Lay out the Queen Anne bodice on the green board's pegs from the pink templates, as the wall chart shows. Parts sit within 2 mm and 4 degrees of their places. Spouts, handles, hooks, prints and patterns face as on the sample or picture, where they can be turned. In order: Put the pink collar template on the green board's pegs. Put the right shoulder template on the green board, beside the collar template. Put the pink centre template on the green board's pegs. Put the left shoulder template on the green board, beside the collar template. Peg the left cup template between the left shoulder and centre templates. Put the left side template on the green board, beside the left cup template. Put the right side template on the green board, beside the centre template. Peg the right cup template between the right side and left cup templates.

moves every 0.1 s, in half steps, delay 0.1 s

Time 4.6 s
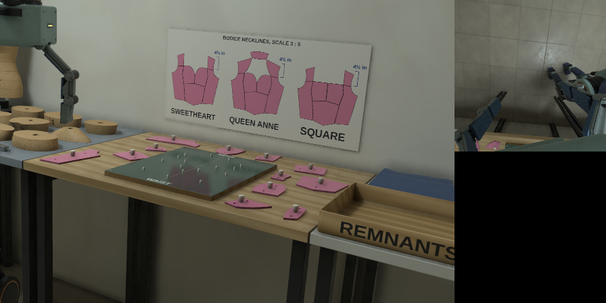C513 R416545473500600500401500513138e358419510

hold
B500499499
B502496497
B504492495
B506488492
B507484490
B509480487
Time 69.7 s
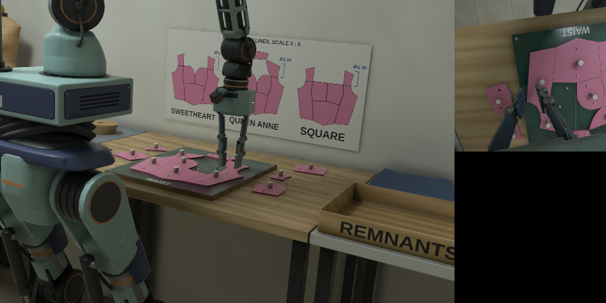C513 R512587596500600500406500534030e482439572

R603508483
R571512490
R536510495
R512504499
hold
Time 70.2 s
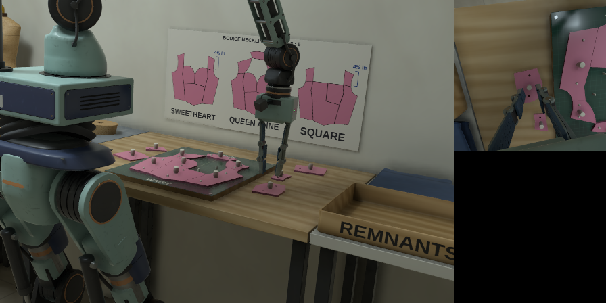C513 R532589593499600500406499533030e489447567

R500500500
hold
R500500500500498500500
hold
hold
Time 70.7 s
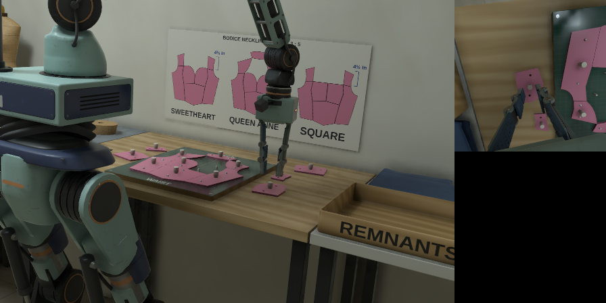C513 R533590593500600500405500532030e489447567

R500510500
R500518500
R502526501
R502528501
R500526500
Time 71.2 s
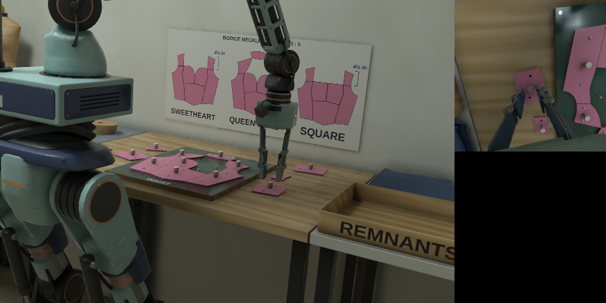C513 R533595593500600500405500532030e491451568

R500518500
R498510499
hold
R500500500
R500500500500500500470
hold
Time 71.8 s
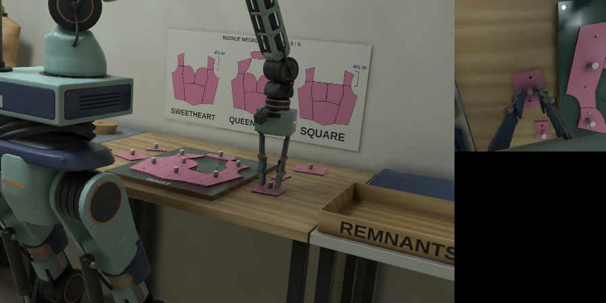C513 R533597593500600500405500532030e492452569

R500502500
hold
hold
hold
hold
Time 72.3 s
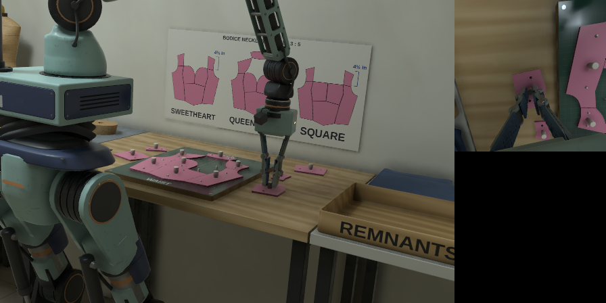C513 R533597593500600500405500532012e492452569

hold
R500490500
R500476500
R497456501500502500500
R491444505
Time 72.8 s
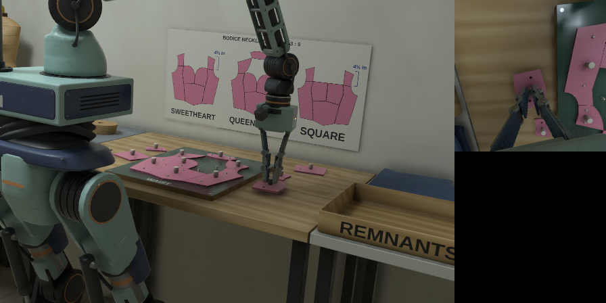C513 R533594593500600500405500533012e491451569

R473454518500504500500
R452476530500510500500
R432492545500514500500
R416498555499516502500
R407500560499518502500
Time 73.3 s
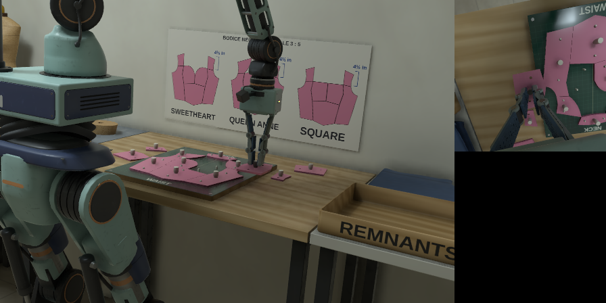C513 R518586602500600500409500542012e481440576

R407500560500518500500
R408502558500516500500
R415504552499516502500
R435508542499514502500
R455510529499508502500
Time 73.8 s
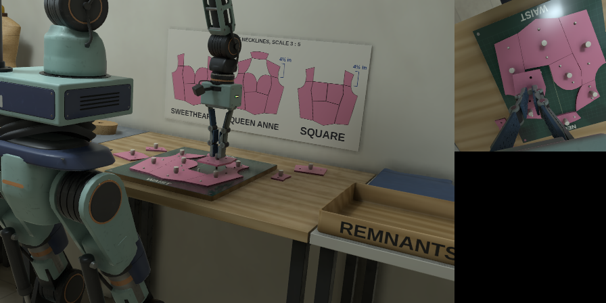C513 R494587617500600499417501556012e468436591

R477510516502504501500
R493506505
hold
hold
hold
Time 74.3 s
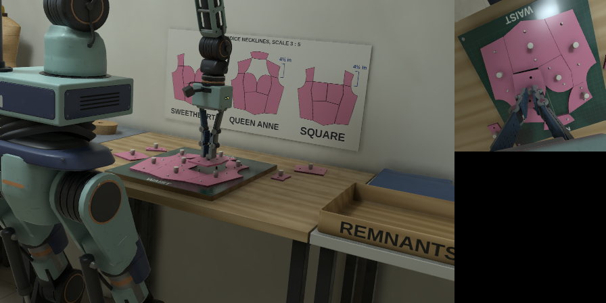C513 R491588619500600500418500557012e467437593

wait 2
R501506498500498500500
R501510498500496500500
R501514498
R500516500
R500514500
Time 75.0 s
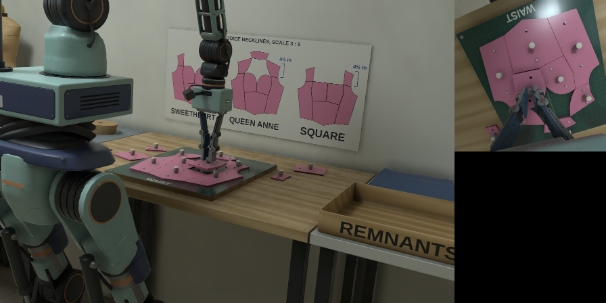C513 R491591619500600500417500556012e469438594

R500512500
R500512500
R500510500
R500506500
R500504500
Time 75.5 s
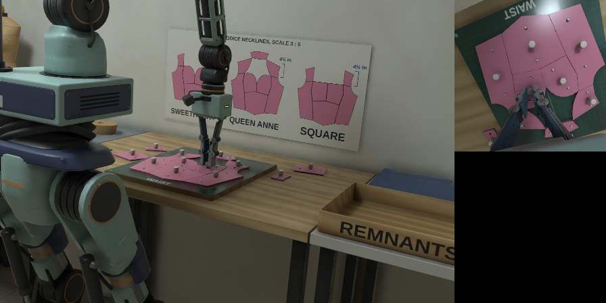C513 R491594619500600500417500556012e470441596

hold
hold
R500502500500500500518
hold
hold
hold
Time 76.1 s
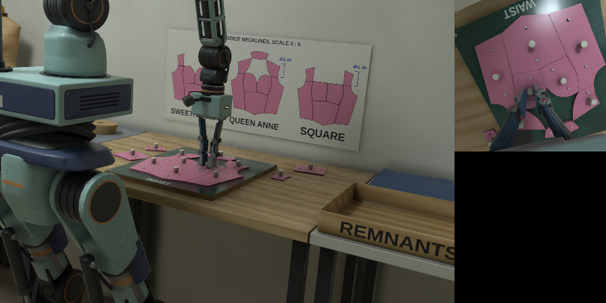C513 R491594619500600500417500556024e470441596

hold
hold
R500494500
R500482500
R500456500
R500420500
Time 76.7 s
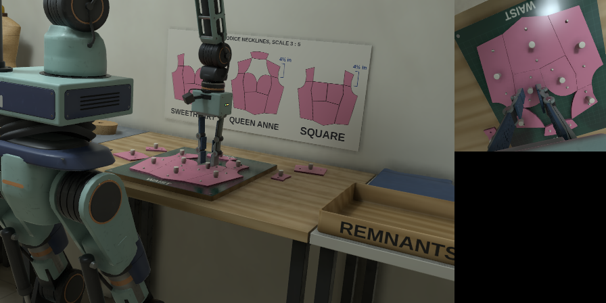C513 R491591619500600500417500556030e469440595

R499400497
R500392500
R500412500
R500444500
R498476499
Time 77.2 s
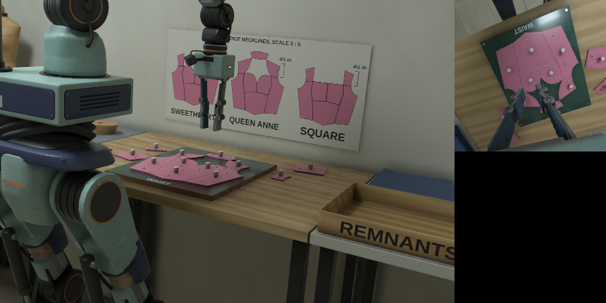C513 R491565619500600501417500556030e456423581

R499490502
hold
hold
R500502500
hold
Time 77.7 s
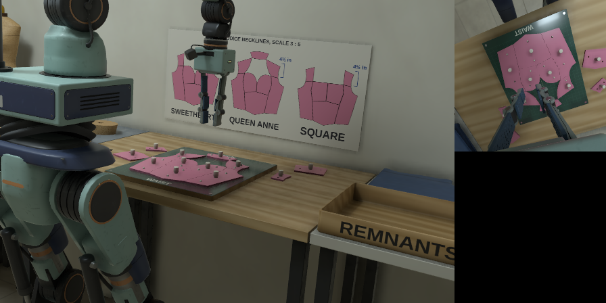C513 R491564619500600500417500556030e456423581

hold
hold
hold
hold
hold
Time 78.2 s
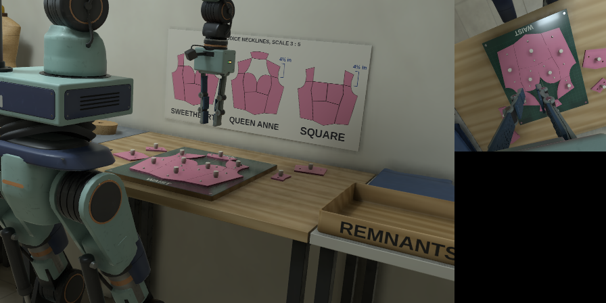C513 R491564619500600500417500556030e456423581

done
